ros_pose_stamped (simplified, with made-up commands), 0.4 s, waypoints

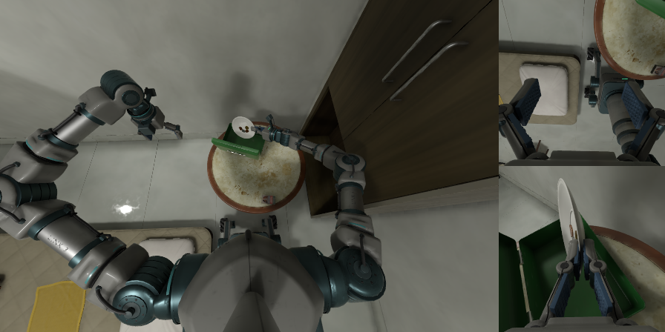R 716 -60 652, 58 71 -40, 70 -69 -20, 3. L 508 280 936, 0 0 -100, 0 -100 0, 96. Camera 180 -2 1460, 36 -2 -93, -6 -100 0
right_pose: {position: {x: 0.7164, y: -0.0602, z: 0.6516}, orientation: {x: -0.792, y: -0.273, z: -0.466, w: 0.286}}
right_gripper: {position: 0.0028}
left_pose: {position: {x: 0.5078, y: 0.2803, z: 0.9358}, orientation: {x: 1.000, y: 0.000, z: -0.001, w: 0.000}}
left_gripper: {position: 0.0960}

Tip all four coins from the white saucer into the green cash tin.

right_pose: {position: {x: 0.7025, y: -0.0454, z: 0.6636}, orientation: {x: -0.749, y: -0.402, z: -0.482, w: 0.211}}
right_gripper: {position: 0.0000}
left_pose: {position: {x: 0.5077, y: 0.2803, z: 0.9359}, orientation: {x: 1.000, y: 0.000, z: 0.000, w: 0.000}}
